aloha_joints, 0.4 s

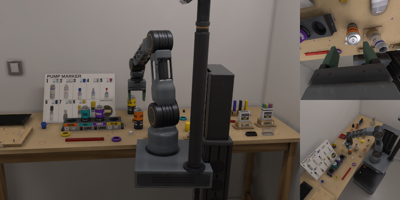R joints 69 4 118 0 58 14, 189 -339 178, 1 0 -100, -99 -12 -1, 66. Torso joints 492. Base. Camera 130 1247 647, -1 -96 -29, -100 1 1
[1.210, 0.074, 2.061, 0.009, 1.005, 0.238, 0.70, 0.492, 0.000, 0.000, 0.000]

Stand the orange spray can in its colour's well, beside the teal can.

[1.233, 0.067, 2.073, 0.002, 1.002, 0.219, 0.70, 0.492, 0.000, 0.000, 0.000]
